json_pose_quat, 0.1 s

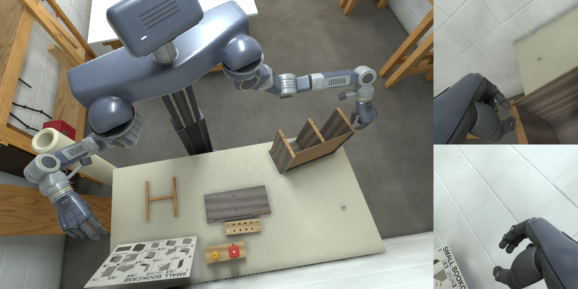R 294 -415 1334, 52 0 -85, 82 27 50, 30, tips 15 24 124, 23 69 125, 6 69 126, -10 40 66, -21 39 59. L 335 659 1072, 0 1 -100, -100 6 0, 5, tips 15 -33 124, 16 -62 125, 6 -43 74, -10 -40 66, -21 -39 60. Base. Camera 518 -63 2031, -39 12 -91, 46 89 -8
{"right": {"position": [0.294, -0.415, 1.334], "rotation": [0.216, 0.582, 0.767, 0.162], "gripper": 0.030, "thumb": [0.015, 0.024, 0.124], "index": [0.023, 0.069, 0.125], "middle": [0.006, 0.069, 0.126], "ring": [-0.010, 0.040, 0.066], "little": [-0.021, 0.039, 0.059]}, "left": {"position": [0.335, 0.659, 1.072], "rotation": [0.003, -0.687, 0.727, 0.004], "gripper": 0.005, "thumb": [0.015, -0.033, 0.124], "index": [0.016, -0.062, 0.125], "middle": [0.006, -0.043, 0.074], "ring": [-0.010, -0.040, 0.066], "little": [-0.021, -0.039, 0.060]}, "base": [0.000, 0.000, 0.000]}

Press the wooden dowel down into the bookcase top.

{"right": {"position": [0.295, -0.413, 1.335], "rotation": [0.216, 0.581, 0.768, 0.160], "thumb": [0.015, 0.025, 0.124]}, "left": {"position": [0.334, 0.658, 1.047], "rotation": [-0.002, -0.686, 0.728, 0.000], "gripper": 0.008, "thumb": [0.015, -0.029, 0.125], "index": [0.015, -0.063, 0.125], "ring": [-0.010, -0.040, 0.065], "little": [-0.022, -0.039, 0.059]}}
